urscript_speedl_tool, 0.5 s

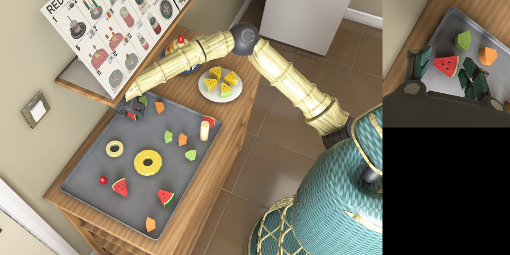R -223 1137 821, 9 91 40, 98 -1 -20, 72. Camera 2036, 1 84 54, 100 -1 0

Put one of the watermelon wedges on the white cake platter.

speedl(in_tool([0.000, -0.001, 0.010, 0.00, 0.00, 0.00]), a=5)
rq_move(91)
